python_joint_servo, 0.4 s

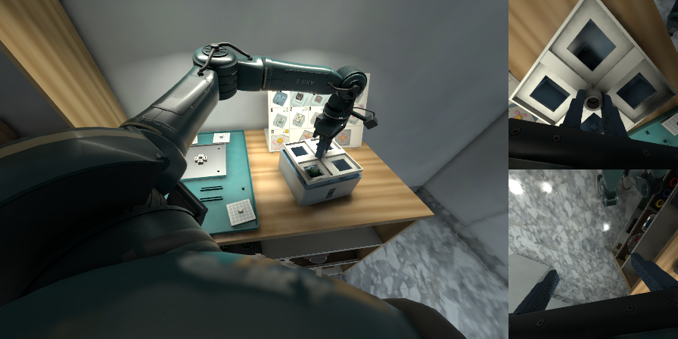R joints -4 118 34 124 -50 96 -134, 295 -294 320, 0 0 -100, 0 100 0, 110. L joints 100 33 -103 79 -80 84 -46, 545 188 133, -1 1 -100, -100 1 1, 25. Torso joints 354. Base. Head 43 46. Camera 88 56 483, 51 48 -71, 69 -73 0
right.servo_j([-0.064, 2.066, 0.599, 2.161, -0.871, 1.674, -2.342])
right.gripper.move(0.110)
left.servo_j([1.740, 0.573, -1.803, 1.370, -1.403, 1.472, -0.809])
left.gripper.move(0.025)
torso.move(0.354)
base.move(0.000, 0.000, 0.000)
head.move(0.757, 0.795)

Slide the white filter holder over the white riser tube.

left.servo_j([1.724, 0.574, -1.807, 1.373, -1.414, 1.455, -0.806])
left.gripper.move(0.000)
